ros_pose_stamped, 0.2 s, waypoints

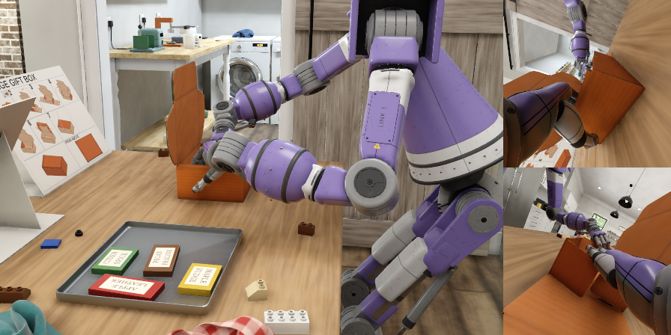R 459 -109 786, -16 46 -87, -1 88 47, 29, tips 55 104 75, 27 143 97, 4 153 102, -18 145 96. L 484 121 831, 62 -28 -73, -1 93 -37, 48, tips 15 -16 124, 21 -81 125, 4 -78 125, -12 -78 121. Base. Camera 163 1384 1248, 15 -95 -29, -99 -16 1
right_pose: {position: {x: 0.4588, y: -0.1085, z: 0.7859}, orientation: {x: 0.023, y: -0.967, z: -0.240, w: 0.077}}
right_gripper: {position: 0.0293}
right_thumb: {thumb_x: 0.0546, thumb_y: 0.1040, thumb_z: 0.0746}
right_index: {index_x: 0.0269, index_y: 0.1432, index_z: 0.0967}
right_middle: {middle_x: 0.0044, middle_y: 0.1533, middle_z: 0.1018}
right_ring: {ring_x: -0.0176, ring_y: 0.1454, ring_z: 0.0962}
left_pose: {position: {x: 0.4837, y: 0.1206, z: 0.8314}, orientation: {x: -0.068, y: 0.928, z: -0.176, w: 0.321}}
left_gripper: {position: 0.0484}
left_thumb: {thumb_x: 0.0151, thumb_y: -0.0161, thumb_z: 0.1244}
left_index: {index_x: 0.0208, index_y: -0.0809, index_z: 0.1253}
left_middle: {middle_x: 0.0040, middle_y: -0.0781, middle_z: 0.1251}
left_ring: {ring_x: -0.0124, ring_y: -0.0783, ring_z: 0.1214}
base: {forward: 0.0000, left: 0.0000, turn_left: 0.000}

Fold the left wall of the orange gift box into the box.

right_pose: {position: {x: 0.4539, y: -0.1081, z: 0.7749}, orientation: {x: 0.027, y: -0.968, z: -0.238, w: 0.073}}
right_gripper: {position: 0.0314}
right_thumb: {thumb_x: 0.0590, thumb_y: 0.1011, thumb_z: 0.0756}
right_index: {index_x: 0.0268, index_y: 0.1425, index_z: 0.0974}
right_ring: {ring_x: -0.0176, ring_y: 0.1440, ring_z: 0.0971}
left_pose: {position: {x: 0.4851, y: 0.1230, z: 0.8173}, orientation: {x: -0.050, y: 0.936, z: -0.124, w: 0.324}}
left_gripper: {position: 0.0470}
left_thumb: {thumb_x: 0.0152, thumb_y: -0.0160, thumb_z: 0.1244}
left_index: {index_x: 0.0218, index_y: -0.0774, index_z: 0.1253}
left_middle: {middle_x: 0.0033, middle_y: -0.0780, middle_z: 0.1251}
left_ring: {ring_x: -0.0120, ring_y: -0.0780, ring_z: 0.1214}
base: {forward: 0.0004, left: -0.0001, turn_left: 0.000}
